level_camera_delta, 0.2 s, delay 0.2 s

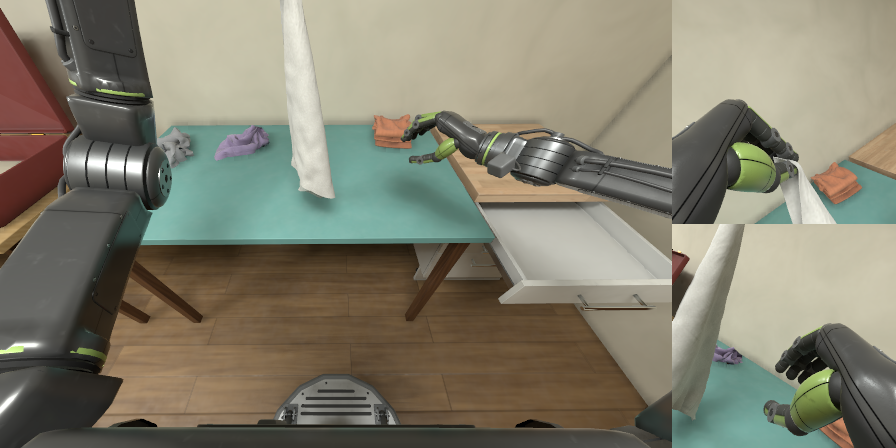R 166 255 456, -61 67 43, -32 -70 63, 33, tips 15 23 124, 21 71 126, 4 70 125, -12 71 121, -27 73 109. L -71 -20 502, 55 72 43, -26 63 -73, 0, tips 15 -41 125, 21 -51 126, 4 -50 127, -13 -47 122, -28 -49 109. Base. Head 0 48. Camera 1313, 0 74 67, 100 0 0

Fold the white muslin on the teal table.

R500500500500500500499t500500500i501501500m500501501r500500500l500500500 L500500500t503481493i499511496m501508496r500500500l500499500 B500500500
